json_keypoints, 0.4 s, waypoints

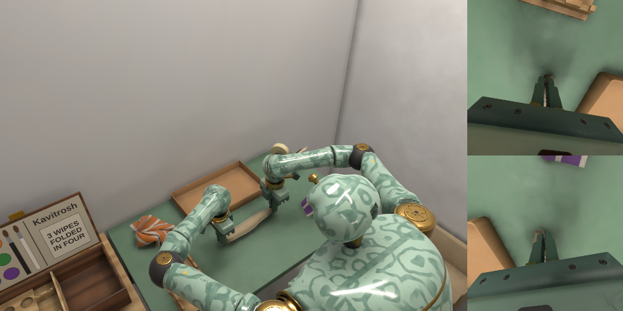R 552 -134 39, -1 1 -100, -100 0 1, 5. L 550 104 37, -1 -1 -100, 100 0 -1, 6. Base. Camera -163 510 1087, 64 -43 -64, -58 -81 -4
{"right": {"points": [552.7, -135.2, 158.5, 564.4, -133.9, 38.5, 539.9, -133.8, 38.6]}, "left": {"points": [550.7, 105.0, 157.2, 563.1, 103.7, 37.1, 537.0, 103.7, 37.3]}, "base": [0.0, 0.0, 0.000]}

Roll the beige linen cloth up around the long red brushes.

{"right": {"points": [568.3, -135.0, 175.9, 574.6, -133.4, 55.4, 548.8, -133.4, 56.8]}, "left": {"points": [567.3, 105.9, 173.8, 570.4, 104.1, 53.4, 550.4, 104.0, 54.5]}, "base": [0.1, 0.0, 0.000]}
